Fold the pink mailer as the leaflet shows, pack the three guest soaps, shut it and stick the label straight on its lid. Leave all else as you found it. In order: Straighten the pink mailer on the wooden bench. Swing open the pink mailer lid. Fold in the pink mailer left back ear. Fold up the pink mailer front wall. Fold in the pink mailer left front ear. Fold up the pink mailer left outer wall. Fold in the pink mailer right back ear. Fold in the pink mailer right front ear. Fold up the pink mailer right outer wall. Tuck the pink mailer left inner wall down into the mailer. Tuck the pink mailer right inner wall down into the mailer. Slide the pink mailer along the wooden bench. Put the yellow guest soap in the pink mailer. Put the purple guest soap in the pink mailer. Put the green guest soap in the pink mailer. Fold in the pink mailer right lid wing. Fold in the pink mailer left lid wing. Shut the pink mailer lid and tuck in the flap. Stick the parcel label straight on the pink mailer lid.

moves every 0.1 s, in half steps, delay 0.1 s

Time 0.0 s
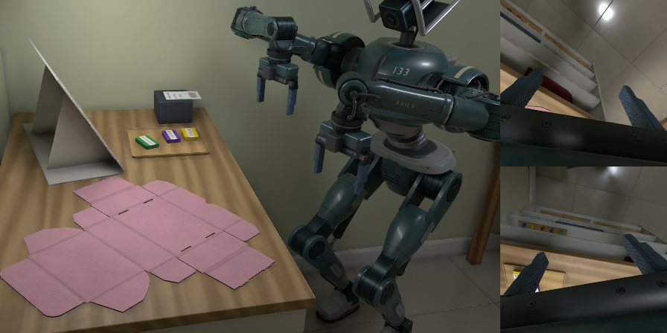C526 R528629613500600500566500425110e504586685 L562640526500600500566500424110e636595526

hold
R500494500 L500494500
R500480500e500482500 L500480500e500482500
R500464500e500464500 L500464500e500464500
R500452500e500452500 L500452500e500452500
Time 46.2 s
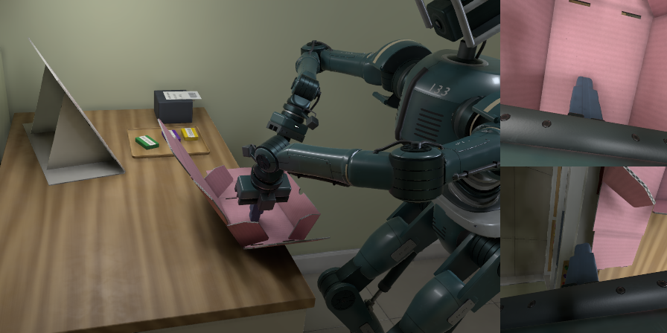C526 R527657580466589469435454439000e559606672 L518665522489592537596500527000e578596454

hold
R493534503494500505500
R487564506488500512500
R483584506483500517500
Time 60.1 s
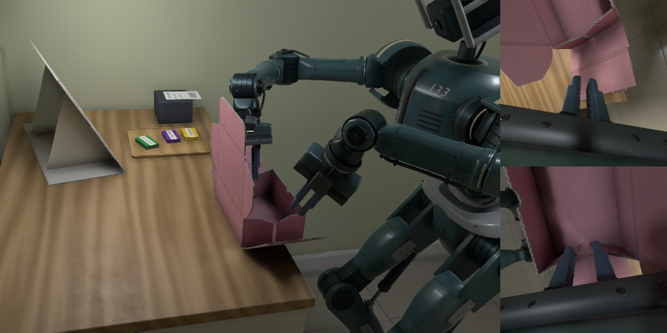C526 R512650542510596474406500465026e532604627 L537632478460588526580547462010e622587427

L524526447511556519500
L519536441521554512500
L511564448518548514500
L503590468508542523500
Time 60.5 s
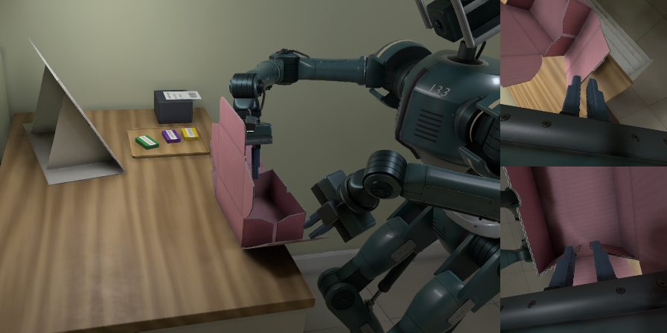C526 R512650542510596474406500465026e532604627 L542637468461580546556560443010e635594424

L492586506501536526500
L481560540499528527500e478516501
L478510552498518519500e478500501
L480468547e480488500
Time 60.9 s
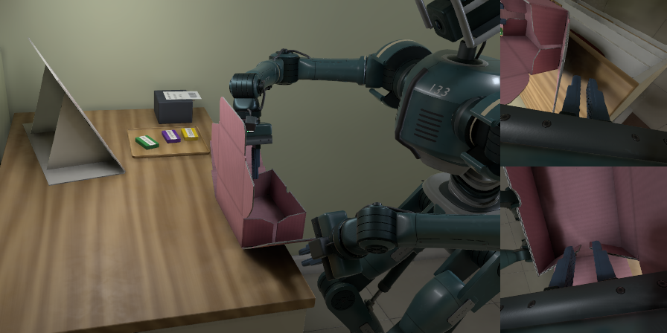C526 R512650542510596474406500465026e532604627 L540653470462570560526571434010e634599424

L480446547496502502500
L480448551495500498500
L476454558491500495500
L475460560486500493500
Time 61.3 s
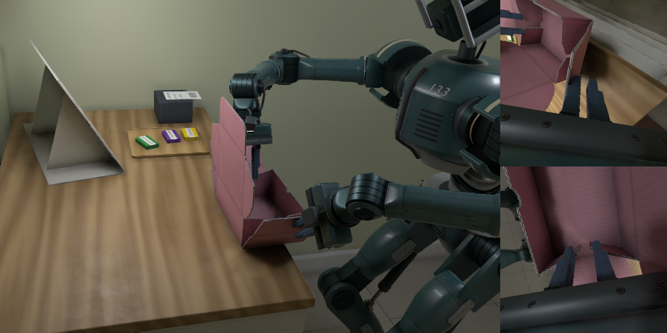C526 R512650542510596474406500465026e532604627 L537642480462572558524569432010e630596425

L476470562481500493500
L477478559481500493500
L484488536487500495500
L491496513
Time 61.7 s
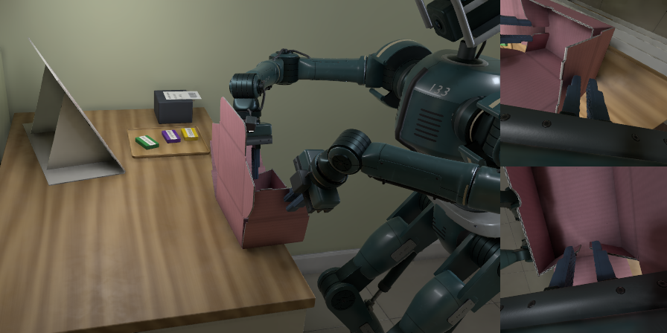C526 R512650542510596474406500465026e532604627 L533636492465580549527558423010e618591427

hold
hold
L487496524
L478492543500502500500e463484515
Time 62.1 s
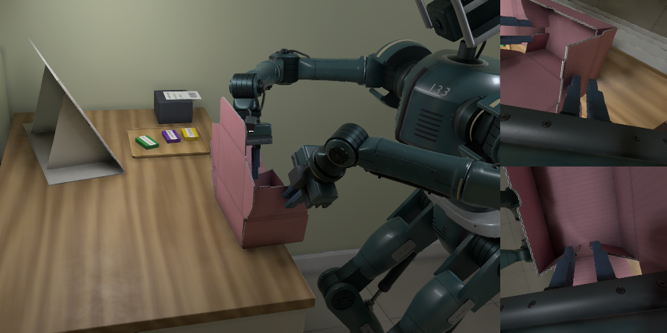C526 R512650542510596474406500465026e532604627 L532636493465581548527557423010e616590428

L479498541500502500503
L489510518500500500515
L493522508
L493526510502500499516
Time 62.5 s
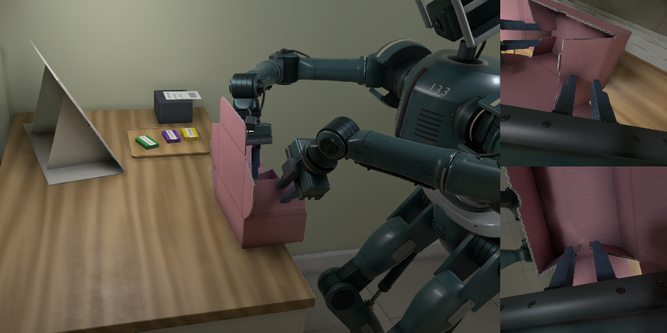C526 R512650542510596474406500465026e532604627 L530636499465581548526557422025e610588430

L493534510
L493536510499500498516
L495542509
L495546509497500499510
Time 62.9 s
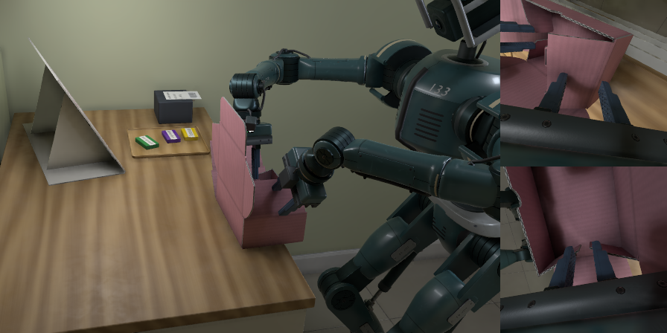C526 R512650542510596474406500465026e532604627 L529642501465580548526558423050e608590431

R498536510 L494542507494500496500
L494532507489500494491
L495524504481500493500
L496522502479500492490
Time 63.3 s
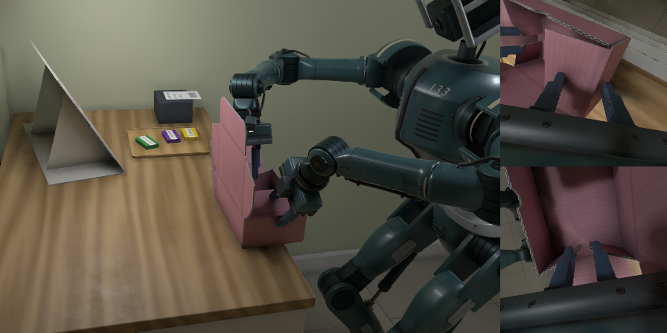C526 R512650542510596474406500465026e532604627 L528648503467583544528553420049e605591432

L496522502476500491500e464474523
L496524502475500490500
L496524502473500489500
L496524500471500489495
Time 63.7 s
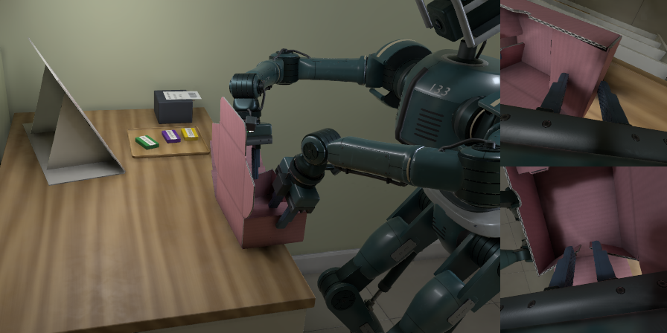C526 R512650542510596474406500465026e532604627 L528652503472592529530537412043e598587437

L489522496467498496500
L482522495464498504497
L478520490461498507500
L474518488461498512500
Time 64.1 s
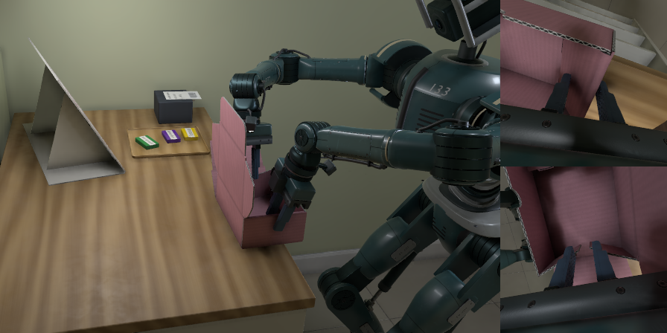C526 R512650542510596474406500465026e532604627 L527655502473596505531514406037e590582444

L473516484459498512500
L474512483459500512500
L477508484463500511500
L479506483465502510504
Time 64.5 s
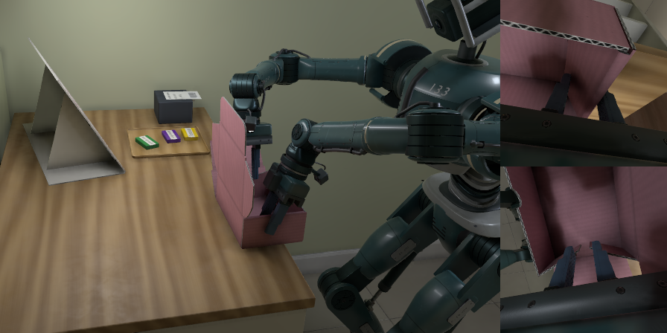C526 R512650542510596474406500465026e532604627 L522657499465591478531489406036e582579453

L481506482469504510500
L483508483474504510500
L488508484479504508496
L492508482482502504494
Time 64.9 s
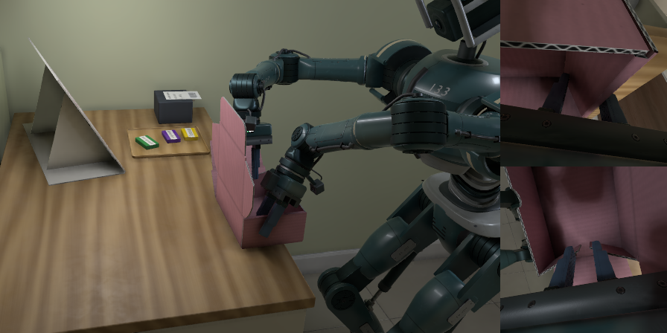C526 R512650542510596474406500465026e532604627 L519658497459583463531474408041e577577460

L498508477487500501500
L503510474493498499490
L503510474495496498500
L502514481495496498490
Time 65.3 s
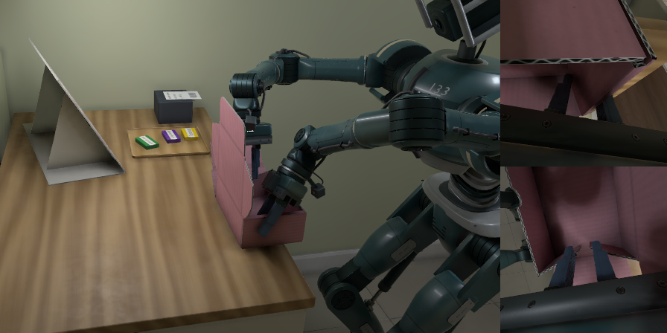C526 R512650542510596474406500465026e532604627 L519658496455579460529470409031e576577461

L501514484494496496491
L499518489
L498520492
L498524492
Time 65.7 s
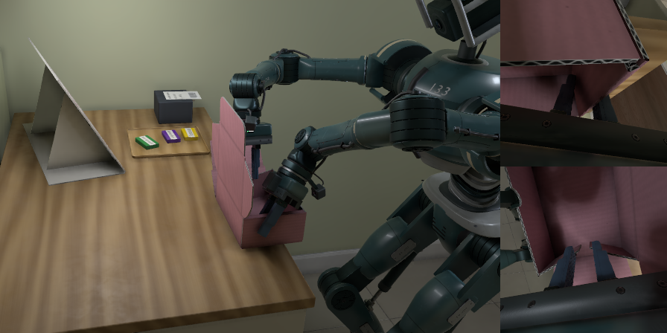C526 R512650542509596474406500465026e532604627 L519658495455579458530469410024e576577461

L498530492
L500536491496498497503
L501542488
L499538489498498496503
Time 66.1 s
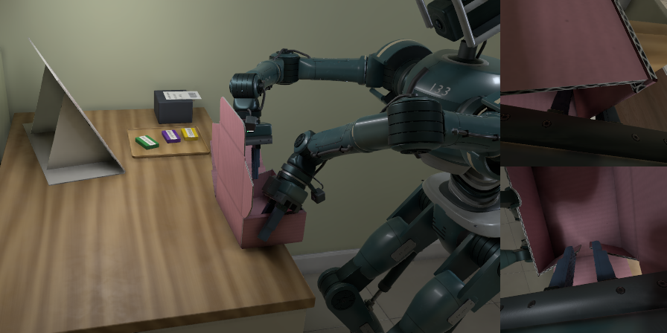C526 R512650542509596474406500465026e532604627 L519661494455578458530468410029e576578461

L501536488
L501538488e494512505
L501538488
L499538489497498499500
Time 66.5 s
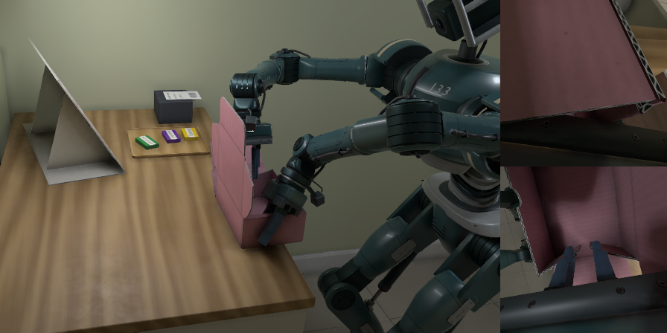C526 R512650542509596474406500465026e532604627 L520662494456579458530468410032e575579462

hold
hold
L499542489
L499548489
hold
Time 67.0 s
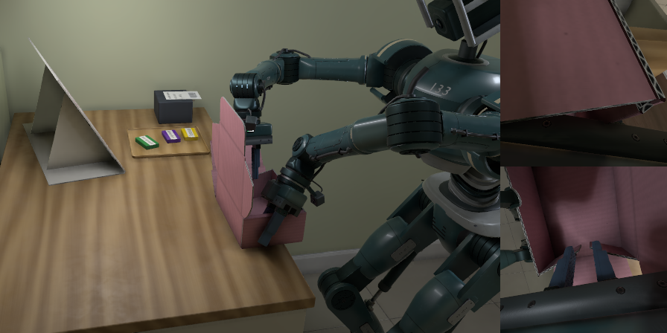C526 R512650542509596474406499465026e532604627 L520662494457580458530468410032e575579462

hold
L497546488
hold
hold
L497528488
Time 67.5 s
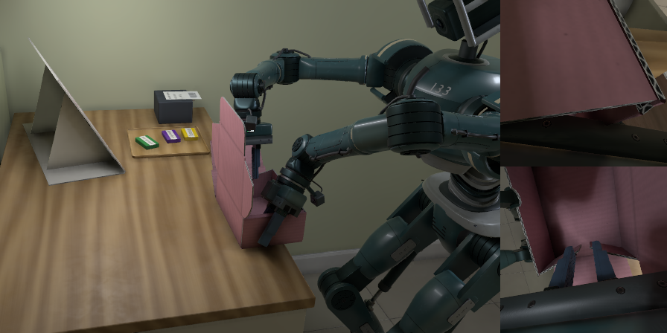C526 R512650542509596474406499465026e532604627 L520663494457580458529469410032e575579462

L497512488
L497502488
L496494491496498506486
L494494496
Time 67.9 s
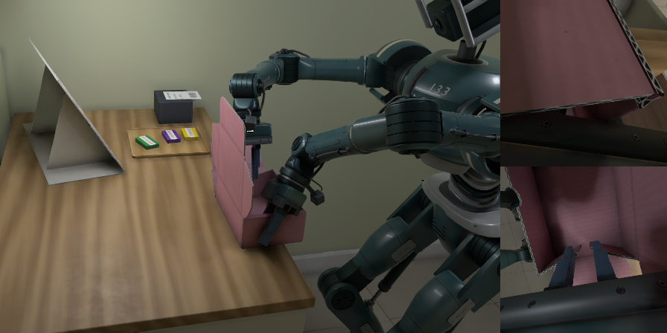C526 R512650542510596474406500465026e532604627 L520662494458580458529468410032e575579462

L494496501497500504500
L495504498
L496512495494498501495
L497518493494498501500
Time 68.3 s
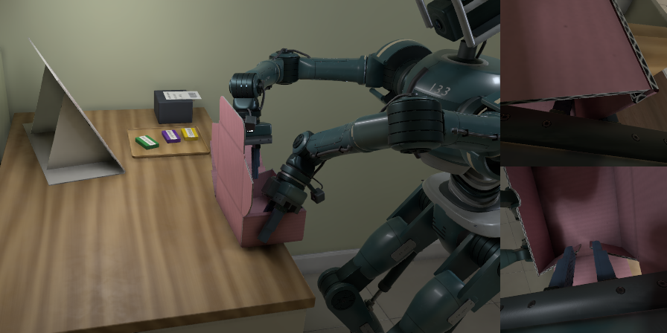C526 R512650542510596474406500465026e532604627 L520661494456580459529470409025e576578461

L497520493
L498524492493496499508
L498528492
hold
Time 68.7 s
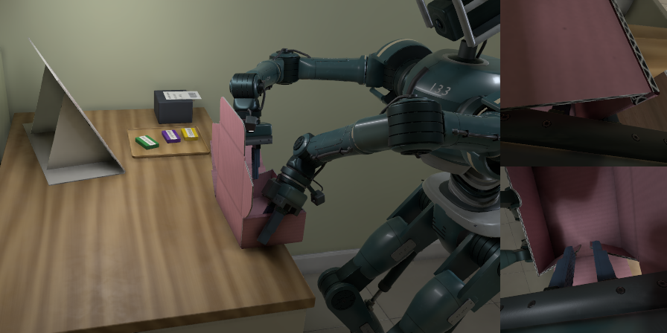C526 R512650542509596474406500465026e532604627 L520662494456579458530469410027e576579461

L498526492
hold
hold
L498512492502498499510
R498532510 L498498492511498499495
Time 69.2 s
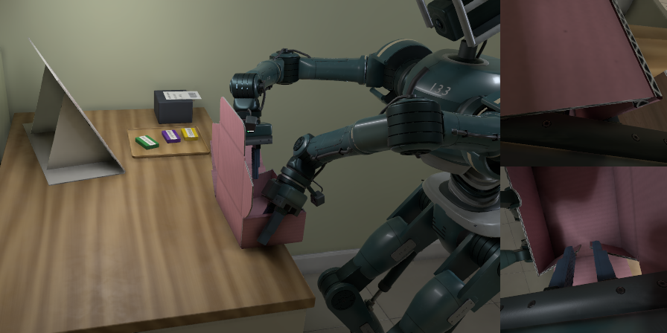C526 R512650542509596474406500465026e532604627 L519662494455579459530470409027e576579461

R495506518 L499488498523498498500
R493478528506498499484 L502484510536498496500
R489452538502488508500 L508482512539496493500
R489436543497476521500 L508484516539498493500
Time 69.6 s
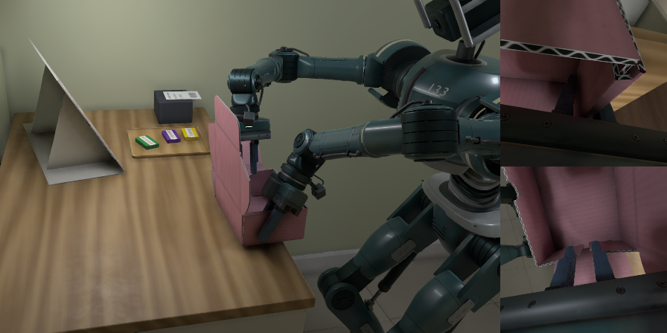C526 R511647546510597476407501464020e532603628 L520659495458587474531487406022e581578455

R489448552493462532500 L504490514524498495500
R488468554492452539500 L503498505508500498486
R488478554492448544500
R488478554490448544500 L500502500500500500500
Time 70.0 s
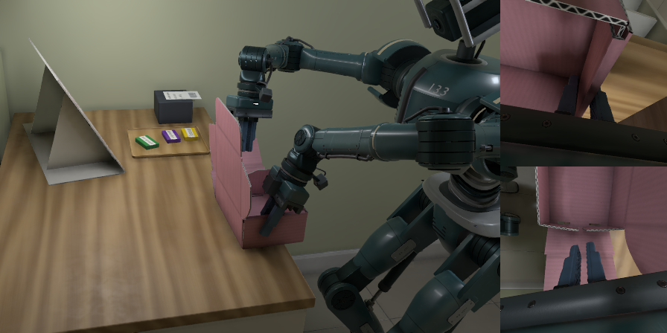C526 R508637556494596472424477440010e536598640 L521658497461591486531499405013e585579449

R489482556489448543500
R485484558486446537500 L498504501
R482494561482442528500 L501506502500500500497
R479504565479440516500 L500510500
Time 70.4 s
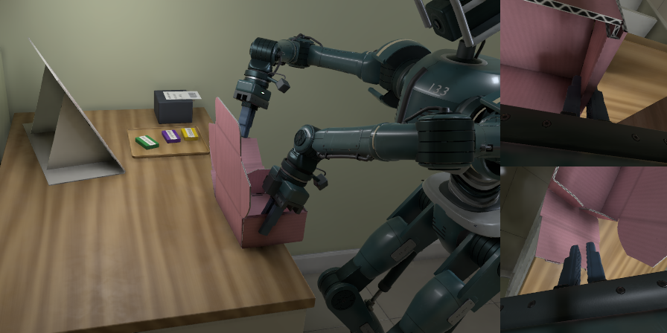C526 R505632568480588458462453420010e545599657 L521658497461591486532499405009e585579449

R477522568475440503500
R476538562471440496500
R481568540473446504500
R491586509477454517500
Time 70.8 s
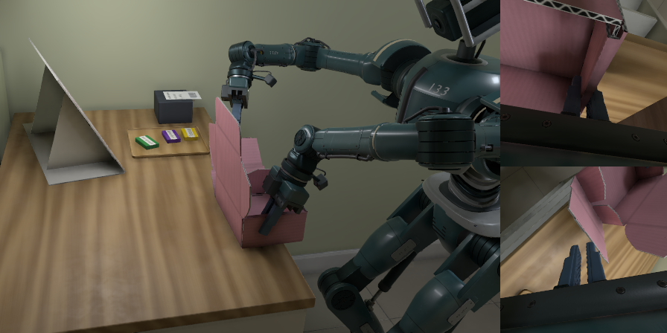C526 R501636580497579439493439421010e555604668 L521658497461591486532499405009e585579449

R506562471484466523500
R518518443489478518500
R521476435494488511500e481496482
R519456441503496505500
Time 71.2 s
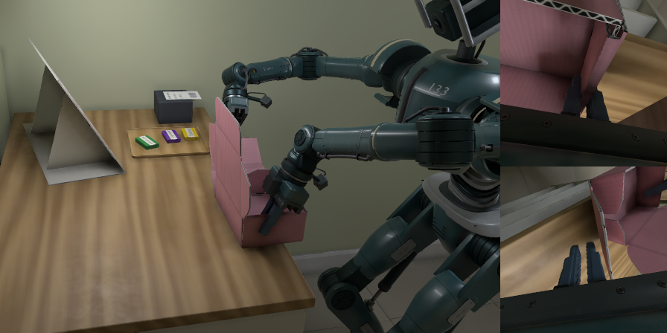C526 R502647575505570429521430432010e555611666 L521658497461591486532499405009e585579449

R519450441509500505500
R520458438513500505500
R521468437518500505500
R519476441520500506500
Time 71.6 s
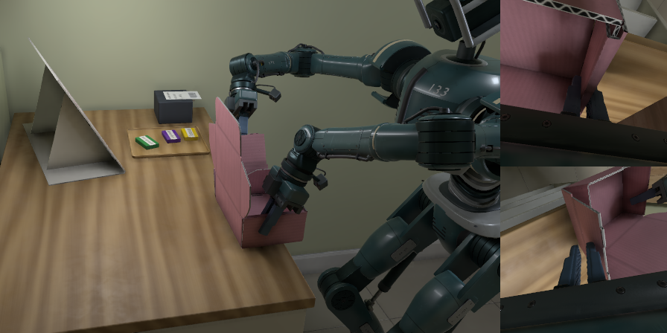C526 R506638562503575434525436428010e549607661 L521658497461591486532499405009e585579449

R511488462515500504500
R502496486505500502500
L500510500500500500500
hold
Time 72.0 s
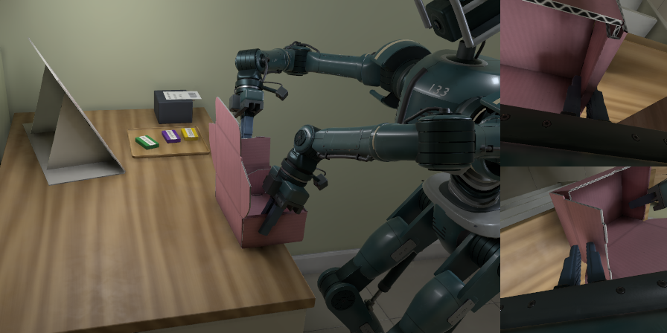C526 R509635555501581441526443422010e543604654 L521658497461591486532499405009e585579449

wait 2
R502500499
hold
R502500499
hold
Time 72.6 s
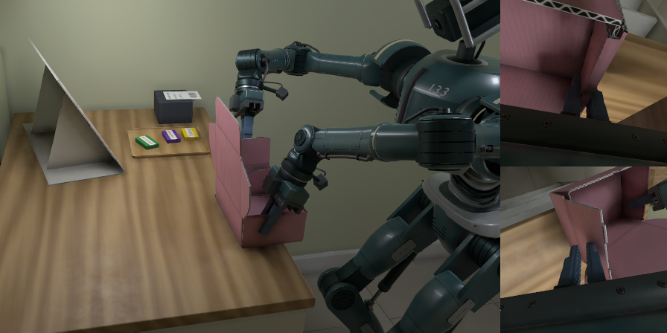C526 R509635555501581441526443422010e543605654 L521658497461591486532500405009e585579449

hold
hold
R507494477
R514490458500498500503
R513496461500498500503
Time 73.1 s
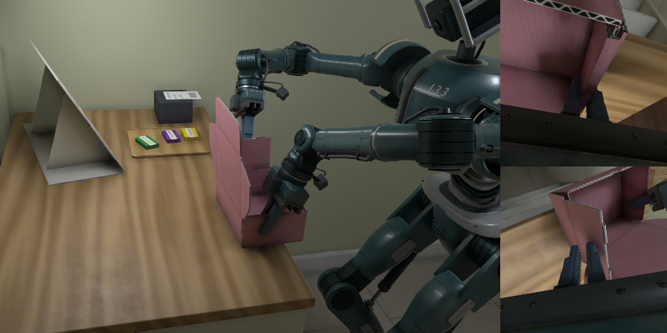C526 R509635554501581441526443422010e543604653 L521658497461591486531499405009e585579449

R507508481500500500513
R502520490
R502526490500500500524
R502530490
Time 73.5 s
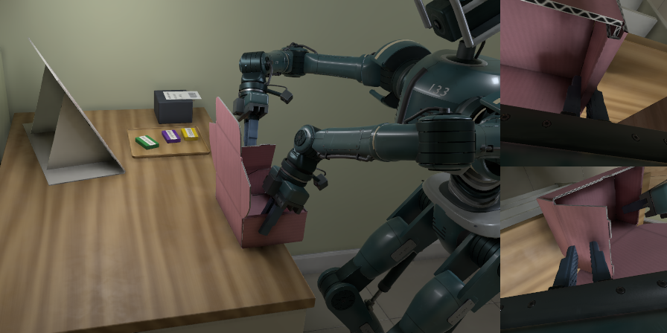C526 R511636549501581441527443422023e541605650 L521658497461591487531500405009e585579449

R502532490499500498518
R502540490
R502544490502500499509
R501540493508500503500
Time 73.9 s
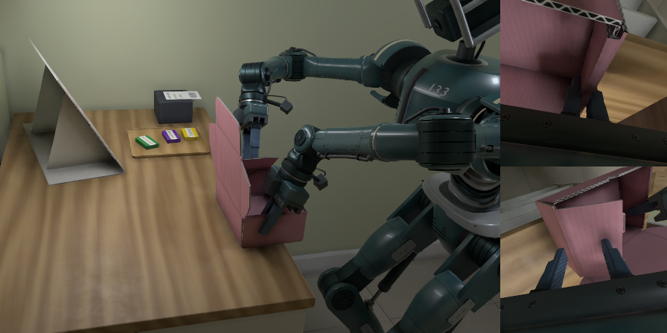C526 R512642547502580440527442423050e541608649 L521658497461591486532500405009e585579449

R501528493513500505492e491492485
R500522496519500507500
R500520500523500507492
R498522501523500507500
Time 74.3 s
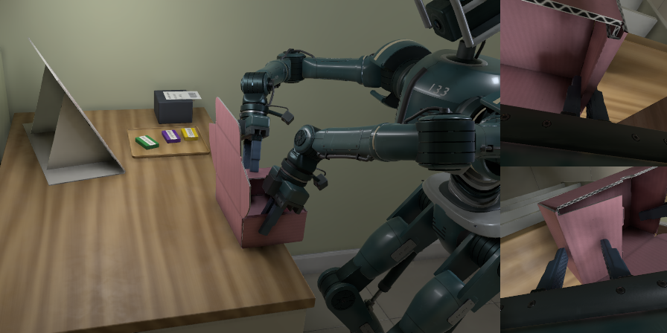C526 R513648545499585447528449419048e539607646 L521658497461591487532500405009e585579449

R499522498523500507500
R499522498527500510500
R497520499532500512495
R491520500530502517500
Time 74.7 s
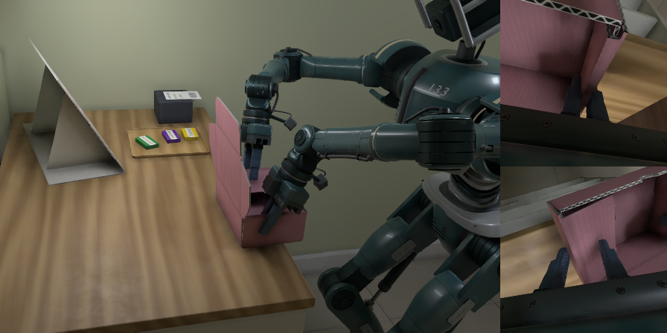C526 R513652545494592462531465411044e536605639 L521658497461591486532500405009e585579449

R485520496527504525497
R477520498525504530500
R472516497524502533500
R471512498525502535500
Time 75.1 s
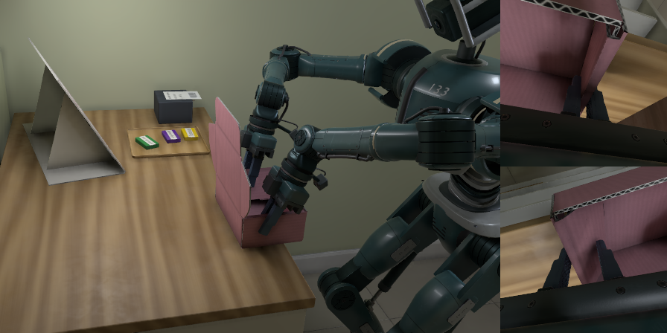C526 R510655545478596482532489406037e533602630 L521658497461591486532500405009e585579449

R471508500525500535500
R474506501523498531500
R475506503520498528504
R477506502517498527500
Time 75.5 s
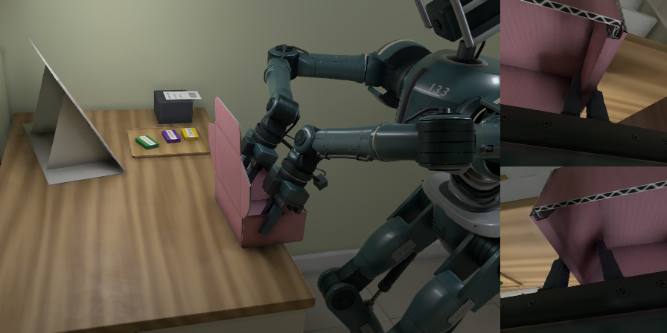C526 R506656545458591496532511406037e531599621 L521658497461591486532500405009e585579449

R478506504514496525500
R481504507514496520496
R484506512511498515494
R486506518508500507500
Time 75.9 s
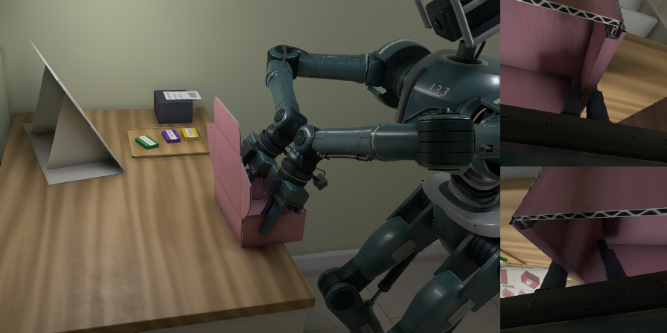C526 R501657545441581505531529409040e531598616 L521658497460591486532500405009e585579449

R489508523506502504490
R492508521505504502490 L503510496
R495512513505504502490
R496514506505504502490
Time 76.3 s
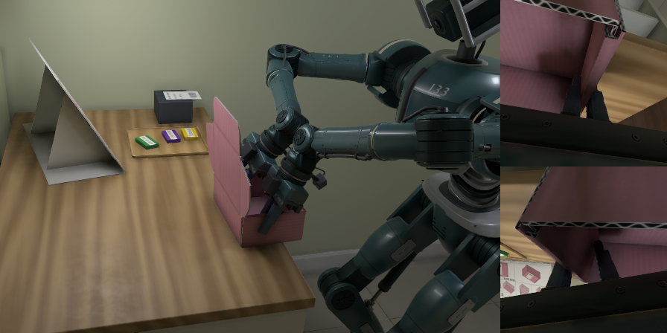C526 R501656546438578505532531410031e531598618 L520658497460591486532500405009e585579450

R498518501
R497522499504502498495
R498526501
R498530501
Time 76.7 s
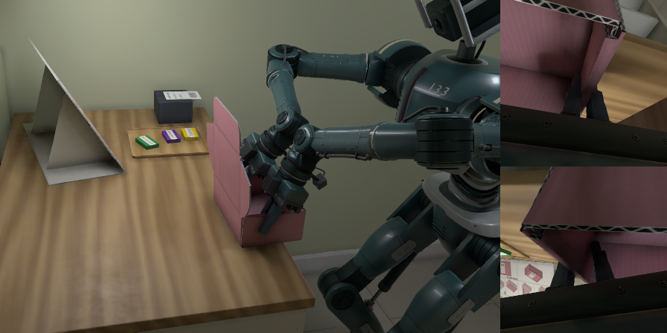C526 R500657547438578507530532410023e531598617 L520658497460591486532500405009e585579450

R498534501504502498508
R497540504
R497540504504502500509
R500540504
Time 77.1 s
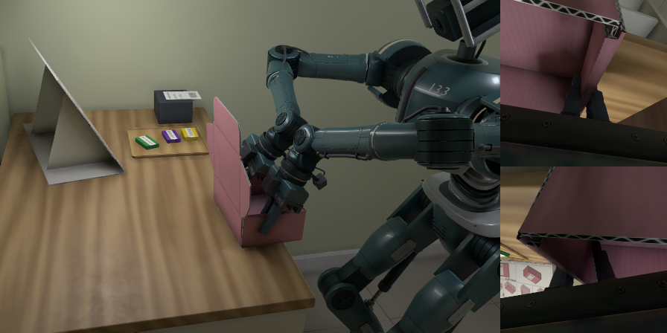C526 R500658547438578506531532410025e531599618 L520658497460591486532500405009e585579450

R500534504504502498508
R500534504
R498532505
hold
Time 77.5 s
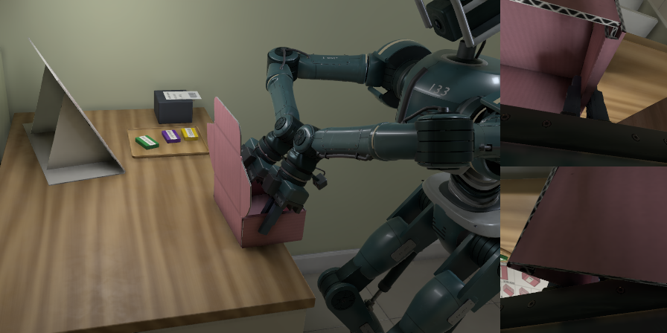C526 R500661547438578506531532410028e531600618 L521658497460591486532500405009e585579450

hold
hold
hold
hold
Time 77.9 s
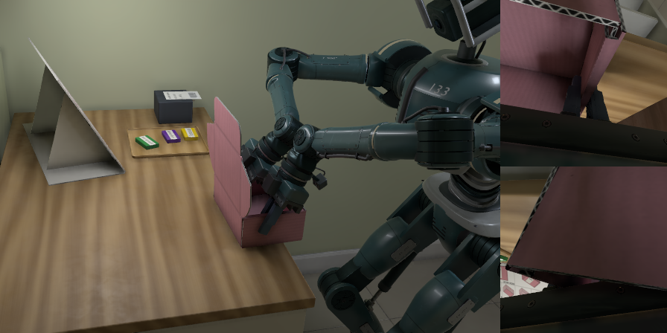C526 R500661547438578506531532410028e531600618 L521658497460591486532500405009e585579450

R496506506496502497521
R498482505489500492500
R513450509484502481500
R536430507480502467500
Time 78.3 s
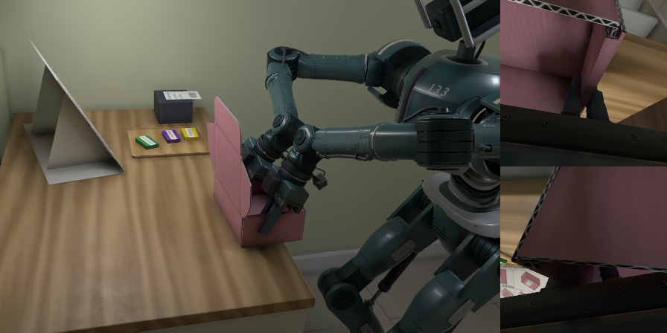C526 R500660548441581504532528409036e531599620 L521658497460591486532500405009e585579449

R549422510481506458500
R551426518481512456536
R537446540485530463500
R520468561493548470500 L501510497
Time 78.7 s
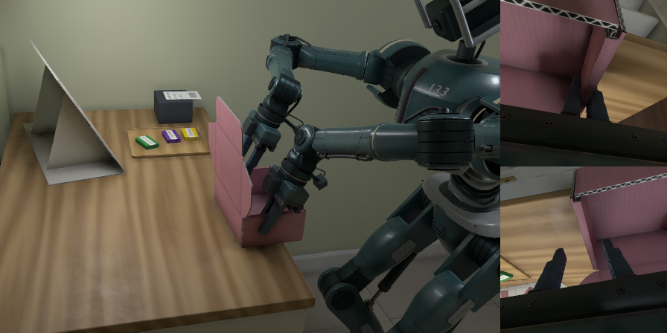C526 R508645551464593494532506405058e533593630 L521658497460591487532500405009e585579449

R508486574497558475500 L488510497500504500500
R501494579500556480500 L473510495500508500500
R496502586500542482500 L462510494500508500500
R491506590501524484500 L463510495500508500500
